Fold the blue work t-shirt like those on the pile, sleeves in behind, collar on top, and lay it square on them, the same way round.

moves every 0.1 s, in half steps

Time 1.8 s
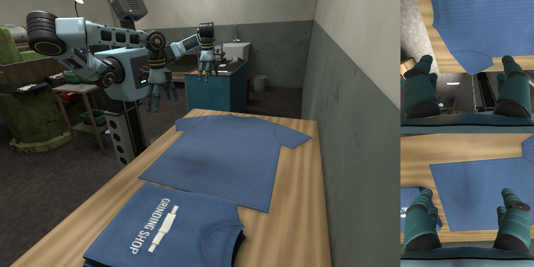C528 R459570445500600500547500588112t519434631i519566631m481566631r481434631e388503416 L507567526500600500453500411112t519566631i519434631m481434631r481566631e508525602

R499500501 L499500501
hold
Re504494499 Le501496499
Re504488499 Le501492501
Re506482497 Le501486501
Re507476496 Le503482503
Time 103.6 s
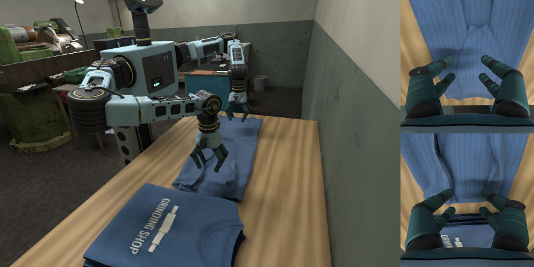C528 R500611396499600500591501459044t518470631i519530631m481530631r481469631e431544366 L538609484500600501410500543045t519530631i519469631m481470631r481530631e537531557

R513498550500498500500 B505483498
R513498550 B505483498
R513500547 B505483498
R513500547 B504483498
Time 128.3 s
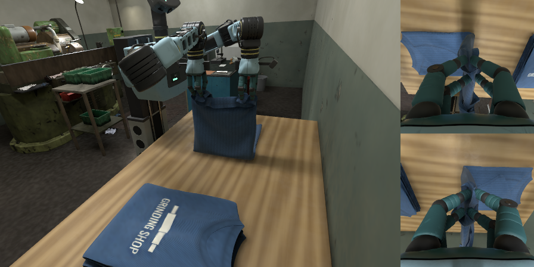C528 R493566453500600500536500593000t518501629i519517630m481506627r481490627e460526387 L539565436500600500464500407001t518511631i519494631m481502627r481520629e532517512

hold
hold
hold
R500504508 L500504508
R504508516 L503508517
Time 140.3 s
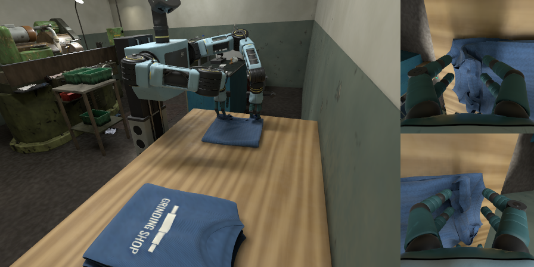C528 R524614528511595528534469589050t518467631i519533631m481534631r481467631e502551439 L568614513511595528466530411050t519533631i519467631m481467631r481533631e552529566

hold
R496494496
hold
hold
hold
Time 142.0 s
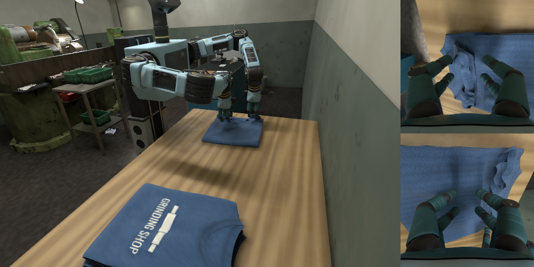C528 R527615498510596526535472590030t518477631i519522631m481522631r481477631e494549416 L564613510508597522465524409050t519533631i519467631m481467631r481533631e552529567

R504504417497500503500e465490445 L489498494496500501500
R504504422e466492452 L489498494496500501500
R504504428496500501500e468492456 L489498497496500501500
R504504436 L489500497496500501500
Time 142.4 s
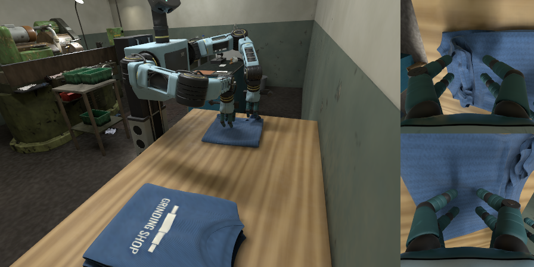C528 R528616487509596525535474590030t518477631i519523631m481523631r481477631e489548407 L563613509508598520465522409050t519533631i519467631m481467631r481533631e552529568

R503504446
R503502458 L493500499
R500502472 L496498499
R500500486 L496498499
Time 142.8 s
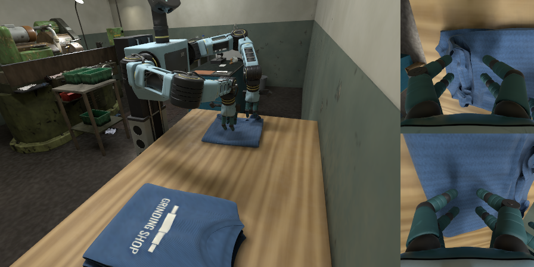C528 R529616480509597524535474590030t518477631i519523631m481523631r481477631e485547402 L562613509507598519465521409050t519533631i519467631m481467631r481533631e552529569

hold
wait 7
R499500501
Re503498503 L497500500e501494499
Re501492504 Le501492496
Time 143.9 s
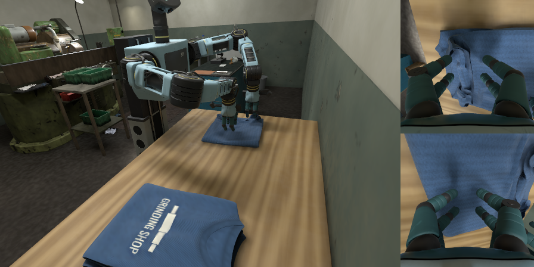C528 R529616479509597524535475590030t518477631i519523631m481523631r481477631e485547402 L562613509507598519465520409050t519533631i519467631m481467631r481533631e552529568

Re501488504 Le503486492
Re503484506 Le504482490
R497502500e501480507 Le503478489
R497502500e501476507 Le504476487
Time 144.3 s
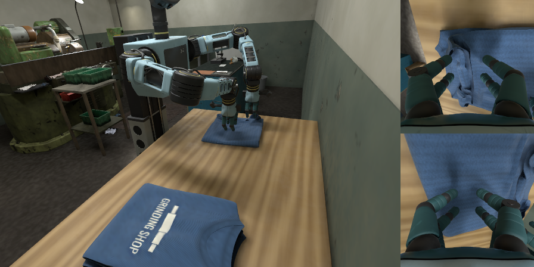C528 R529616479509597524535475590030t518477631i519523631m481523631r481477631e485544403 L562613509507598519465521409050t519533631i519467631m481467631r481533631e553526567

Re503474508 L500500500e504474487
Re501476510 Le504476487
Re501474510 Le503474486
R499498499e501474510 Le503472486
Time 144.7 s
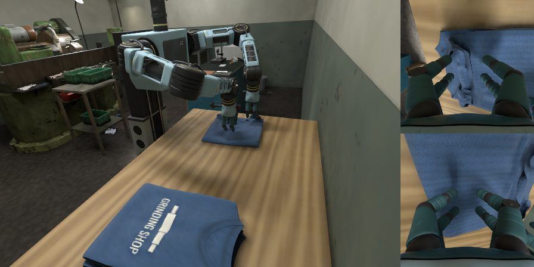C528 R529617479509597524535475590030t518477631i519523631m481523631r481477631e485540404 L562614509507598519465521409050t519533631i519467631m481467631r481533631e553522565

R497498500e501474510 L497498500e503474486
Re500478508 Le501478487
R497496500e500482508 Le501482490
Re500486506
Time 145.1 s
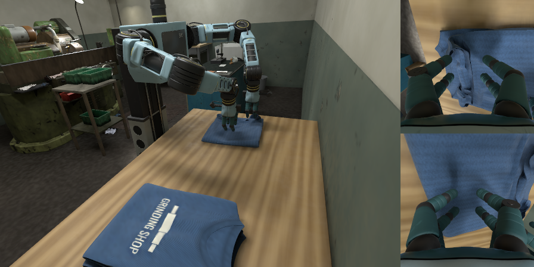C528 R529616479509597524535475590030t518477631i519523631m481523631r481477631e485536406 L562613509507598519465521409050t519533631i519467631m481467631r481533631e554518563

L497496500
hold
hold
hold
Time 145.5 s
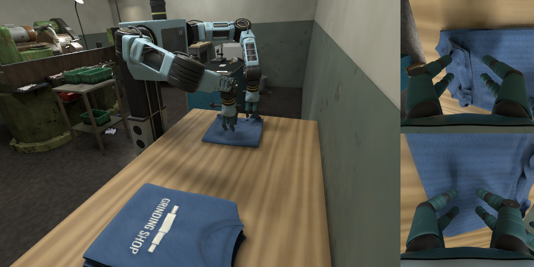C528 R529616479509597524535475590030t518477631i519523631m481523631r481477631e485535406 L562613509507598519465521409050t519533631i519467631m481467631r481533631e554517562

hold
R499502501 L496502496
R499506501 L494504489
R497512500 L493510482
R497516500 L493512476
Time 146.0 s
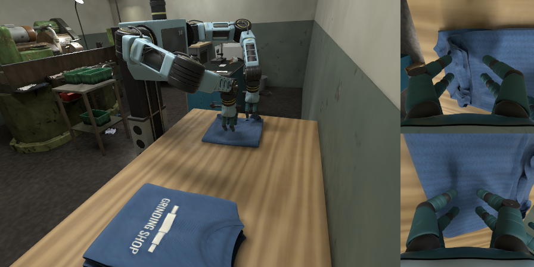C528 R529617479509597524535475590030t518477631i519523631m481523631r481477631e485536406 L562614507507598519465521409050t519533631i519467631m481467631r481533631e554518561

R497520500 L492516475
R497524500 L492520475
R499526499 L493522479
R499528499 L494524483
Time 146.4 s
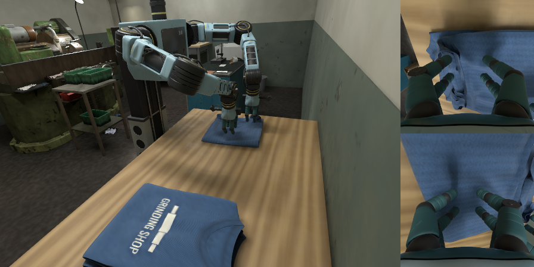C528 R529621479509597524535475590030t518477631i519523631m481523631r481477631e485538407 L561617503507598519465521409050t519533631i519467631m481467631r481533631e554520556

R497530500 L494526492
R497530500 L497526497
R497528500 L499526501
R499526501 L499524501
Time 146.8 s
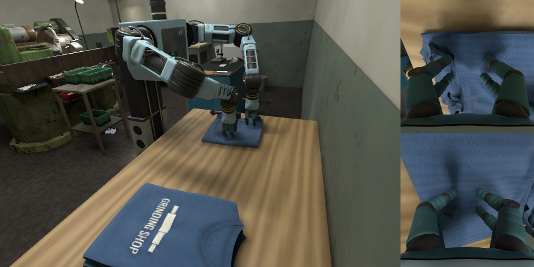C528 R529626479509597524535475590030t518477631i519523631m481523631r481477631e485541408 L560622502507598519465521409050t519533631i519467631m481467631r481533631e554523554

R499522501 L500520503
R499518501 L499516501
L499510501
L499506501
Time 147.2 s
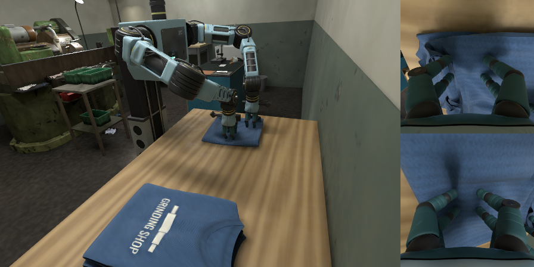C528 R529628479509597523535475590029t518478631i519523631m481523631r481478631e485542409 L560625503507598519465521409050t519533631i519467631m481467631r481533631e553525553

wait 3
Rr500498501
Rt501498501
hold
Rt501497501 L501500501
Rt500497501r500497502
L500500503
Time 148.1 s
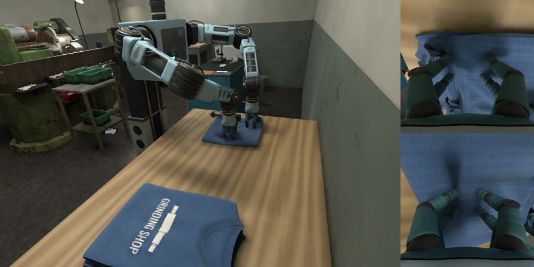C528 R529628479509597523535475590029t519478631i519523631m481523631r481478631e485542409 L561625503507598519465521409050t519533631i519467631m481467631r481533631e553525553

Rt500497501
Rt500497501r500497501
hold
Rr500496501 L500500503
Rt500496501 L503500511
L507500521t499500499
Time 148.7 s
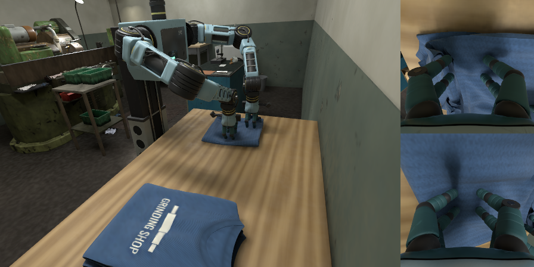C528 R529628479509597523535475590030t519477631i519523631m481523631r481477631e485542409 L561625504507598519465521409050t519533631i519467631m481467631r481533631e553525554

L510500530
L513502533
L511502534
L511502534
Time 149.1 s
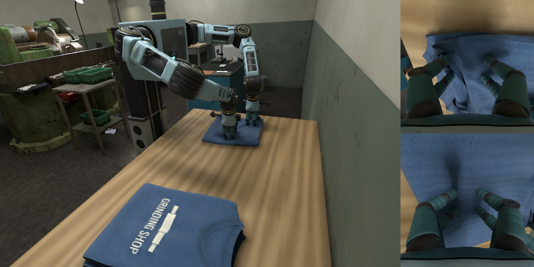C528 R529628479509597523535475590030t519477631i519523631m481523631r481477631e485542409 L563625509507598519465520409051t518534630i519467631m481467631r481534631e553525558

L511502534
L511500534t501499501
Rr500496501 L511500531e497502531
L511500531r500499500e496508533
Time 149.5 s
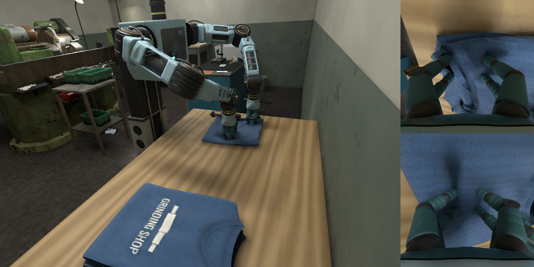C528 R529628479509597523535475590030t519477631i519523631m481523631r481477631e485542409 L565625514507598519465520409051t519533631i519467631m481467631r481534631e553524563

L511500531
L511500531t500499500
Rt499497501 L511500531
L510500530
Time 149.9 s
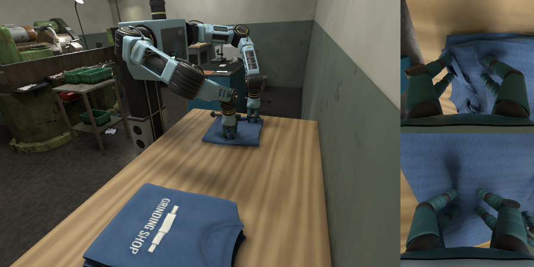C528 R529628479509597523535475590030t518477631i519523631m481523631r481477631e485542409 L567626519507598519465520409050t519533631i519467631m481467631r481534631e552525567

L510500530
L511500528500500500500
L511500528
Rt500497502 L511498528e494502525
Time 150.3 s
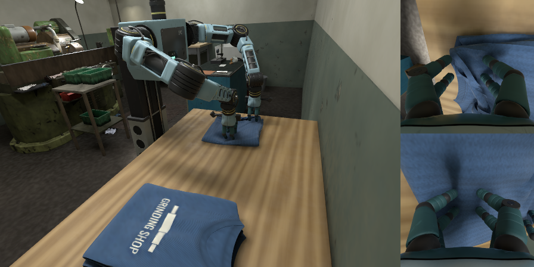C528 R529628479509597523535475590030t518477631i519523631m481523631r481477631e485542409 L569626523507598519465520409050t519533631i519467631m481467631r481533631e552524571

L510498530t500500499e491508531
L510500530e490510533
L510500530
Rt500497501 L511500528
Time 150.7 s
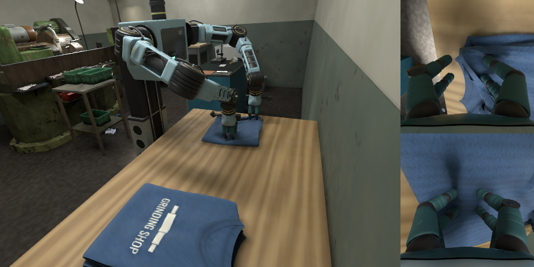C528 R529628479509597523535475590030t518477632i519523631m481523631r481477631e485542409 L570626528507598519465520409050t519533630i519467631m481467631r481533631e550525576

L511500528
L511500528
Rt501497500 L511502531t500500501
L511502531
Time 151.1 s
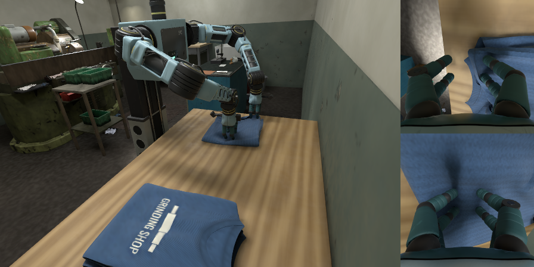C528 R529628479509597523535475590030t519477631i519523631m481523631r481477631e485542409 L572626533507598519465520409050t519533631i519467631m481467631r481533631e549525580

L511502531
L511500531
Rt500497501 L508500528
Rr500497501 L507500524
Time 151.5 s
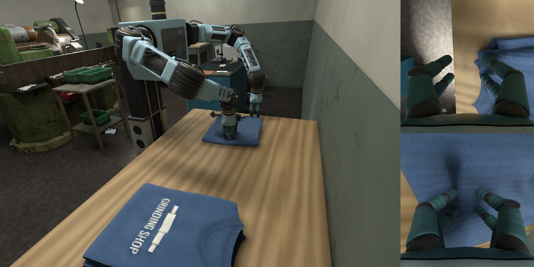C528 R529628479509597523535475590030t519477631i519523631m481523631r481477631e485542409 L574626538507598519465520409050t519533631i519467631m481467631r481533631e548525583

L504500518
L503498514
L500492511
L500484508
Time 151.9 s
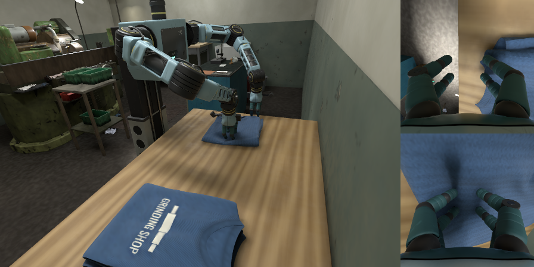C528 R529628479509597523535475590030t519477631i519523631m481523631r481477631e485542409 L575625540507598519465520409050t519533631i519467631m481467631r481533631e547525585

L499474507
L497466506
Rt499497501 L496458507
L494452506
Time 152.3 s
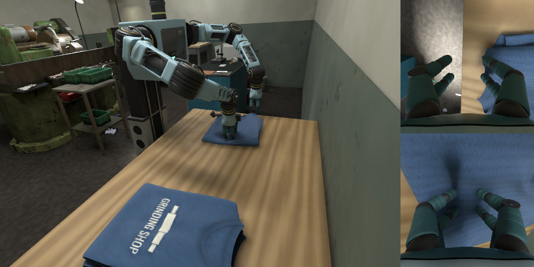C528 R529628479509597523535475590030t518477631i519523631m481523631r481477631e485542409 L574620541507598519465520409050t519533631i519467631m481467631r481534631e546522588

L496448504
L494448503
Rt500498501 L497460503r500498500
Lr500499500
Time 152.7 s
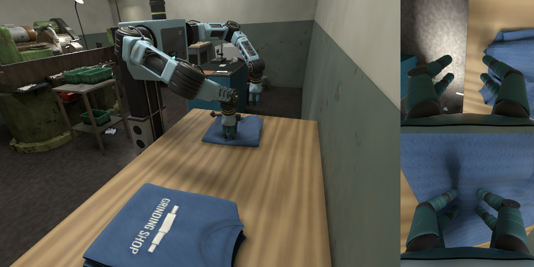C528 R529628479509597523535475590030t518477631i519523631m481523631r481477631e485542409 L574613542507598519465520409050t519533631i519467631m481467631r481533631e544520592

hold
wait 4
L499500499
L497500497
Rt501498501
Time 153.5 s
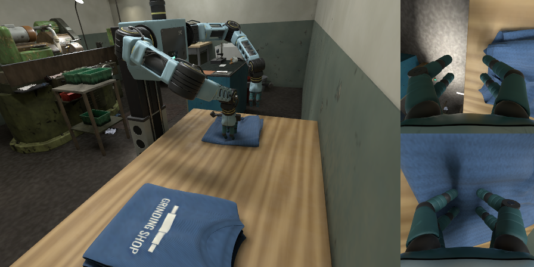C528 R529628479509597523535476590030t518477631i519523631m481523631r481477631e485542409 L574612542507598519465520409050t519533631i519467631m481467631r481533631e544519592

hold
hold
hold
L469498486
L438496472
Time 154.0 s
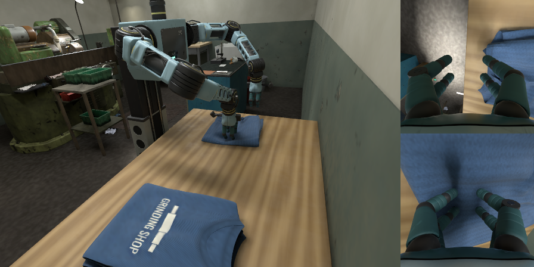C528 R529628479509597523535476590030t519477631i519523631m481523631r481477631e485542409 L573612542507598519465520409050t519533631i519467631m481467631r481533631e544519592

Rt500497501 L414496462e507500487
Rr500498501 L407496457e510498484
L407498457e514498475
L410498457e516502470
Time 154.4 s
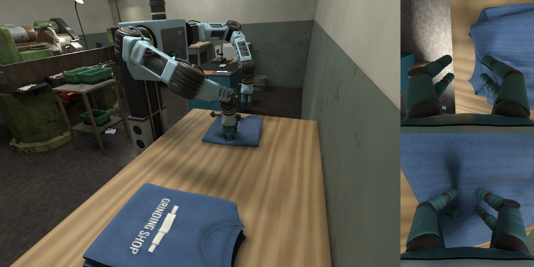C528 R529628479509597523535476590030t519477631i519523631m481523631r481477631e485542409 L559612535508598519465521409050t519533631i519467631m481467631r481533631e545519590

Rt500497500 L412500460
L417500462
L421500463
L424500463
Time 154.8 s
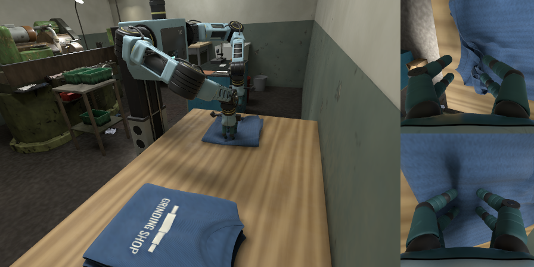C528 R529628479509597523535475590030t519477631i519523631m481523631r481477631e485542410 L546612529508598519465521409050t519533631i519467631m481467631r481533631e548520584

R497508500t499498501 L427502463
L427504463
L427512463
L428520462
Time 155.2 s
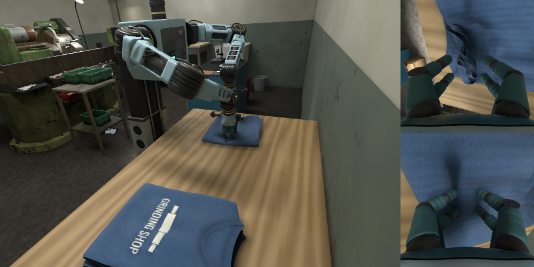C528 R529628479509597523535475590030t518477631i519523631m481523631r481477631e485542409 L534612523508598519465521409050t519533631i519467631m481467631r481533631e550523577

Rr500497500 L435528466
Rt500497502 L446532472
Rr500496501 L462532482
L477532491
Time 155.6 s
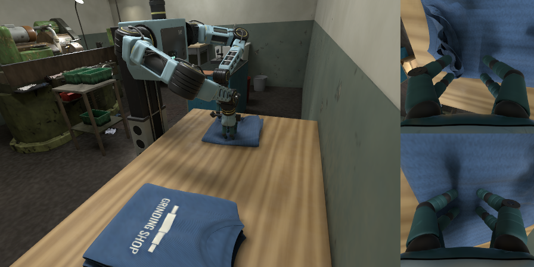C528 R529628479509597523535475590029t518478631i519523631m481523631r481477630e485542409 L525617518508598519465521409050t519533631i519467631m481467631r481533631e552529568

L490534499
L499534504
Rt501496501 L500532506
L503526508
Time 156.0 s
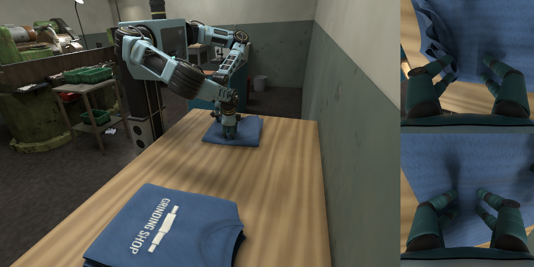C528 R529628479509597523535475590029t518477631i519523631m481523631r481477631e485542409 L524623518507598519465521409050t519533631i519467631m481467631r481533631e551532566

L503518511
L504510516
L506506520e500492517
L508504525e500488520
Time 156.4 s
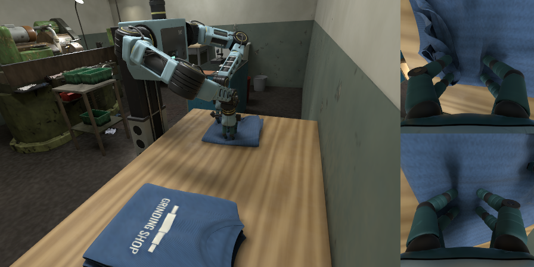C528 R529628479509597523535475590030t519477631i519523631m481523631r481477631e485542409 L525625520507598519465520409050t519533631i519467631m481467631r481533631e551533568

Rt500496500 L510502530
L513500533
L513500535t500500499
L513500535e489498545
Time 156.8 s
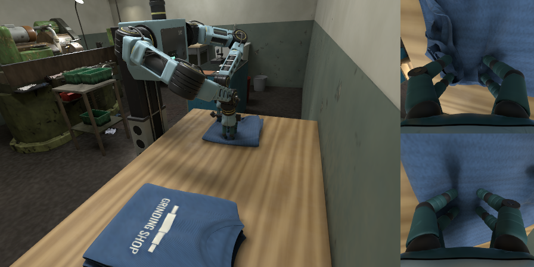C528 R529628479509597523535475590030t519477631i519523631m481523631r481477631e485542409 L527625525507598519465520409051t519534631i519467631m481467631r481533631e550531573

L511502534e486504548
L510500533t500499500e484506547
L508500531e484504544
Rt499496502r500496502 L508500528500500500500e483504542
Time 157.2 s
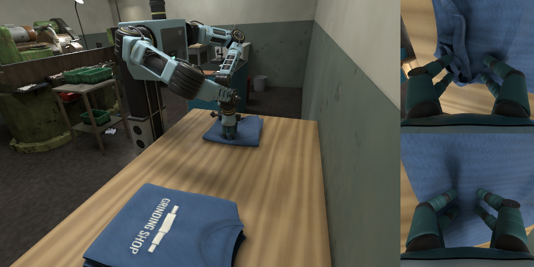C528 R529628479509597523535475590030t519477631i519523631m481523631r481477631e485542409 L529625530507598519465520409050t519533631i519467631m481467631r481534631e548531580

L508500528e483502540
L508500528e482504538
L508500528
L508500528
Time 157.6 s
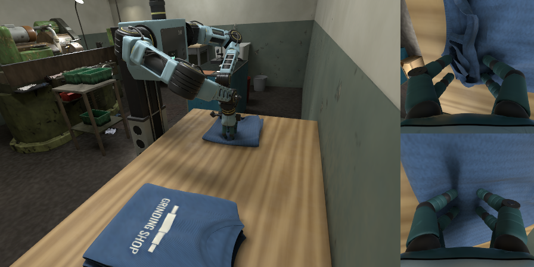C528 R529628479509597523535475590030t518477631i519523631m481523631r481477632e485542409 L530625535507598518465520408050t519533631i519467631m481467631r481534631e545532587

Rt500496501 L507500530
L508500528
Rr500497501 L507500527
L507500527
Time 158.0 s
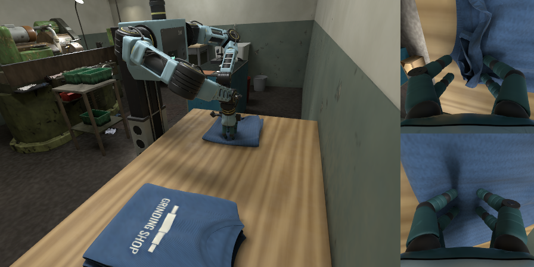C528 R529628479509597523535475590030t518477631i519523631m481523631r481477632e485542409 L532625539507598518465520408050t519533631i519467631m481467631r481533631e543530592

L506500528e479500532
L507500530e474502537
Rr500497500 L507500533e474498537
L510500535
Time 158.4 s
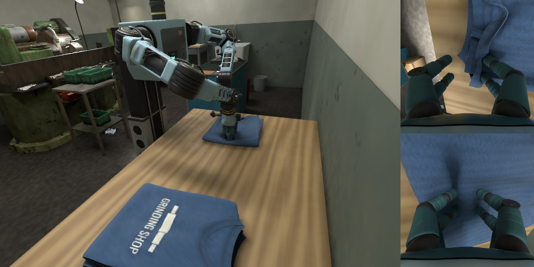C528 R529628479509597523535475590030t518477631i519523631m481523631r481477631e485542409 L533625544507598518465520408050t519533631i519467631m481467631r481533631e539530597

L510502535
Rt501497501 L510502535
L508502534
Rr500497501 L508502531
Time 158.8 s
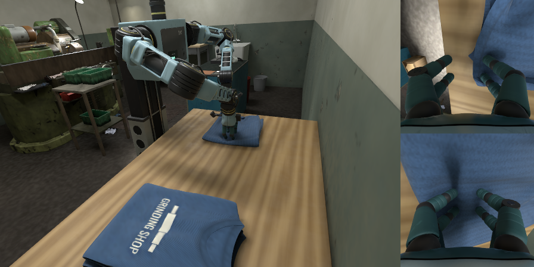C528 R529628479509597523535475590030t519477631i519523631m481523631r481477631e485542409 L535626550507598518465520408050t519533631i519467631m481467631r481533631e535528602

Rt500496500 L507502527
L506500523
L504498516
Rt500497501 L504496510e487500513
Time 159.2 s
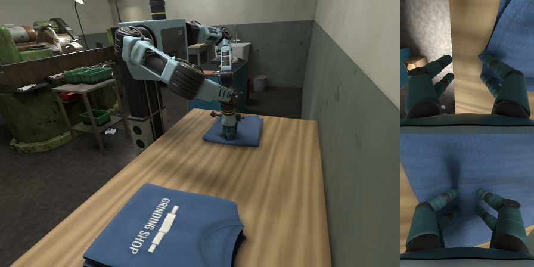C528 R529628479509597523535475590030t519477631i519523631m481523631r481477631e485542409 L536626554507598519465520408050t519533631i519467631m481467631r481533631e532527606

L503490506
Rt500501500i500496499m500496499r500503500 L503482503
Rt500504499i500491498m500491498r500508498 L506472500
L506464500
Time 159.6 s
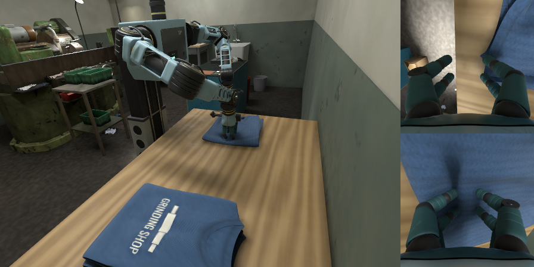C528 R529629479509597523535475590025t519479630i519520630m481520630r481479630e485542409 L537624555507598519465520408050t519533631i519467631m481467631r481533631e530527608

Ri500495499m500495499r500505499 L508456500
Rt500500501i500499500m500499500r500501501 L508452497
Rr500499501 L508448497
Ri500502501m500502501 L510448496
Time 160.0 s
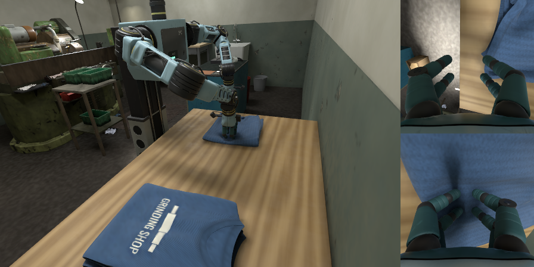C528 R529629479509597523535475590018t519482629i519516630m481516630r481483630e485542409 L538616555507598518465520408050t519533631i519467631m481467631r481533631e527524610

Rr500498501 L507462496
L503478497
Rt500498501
hold
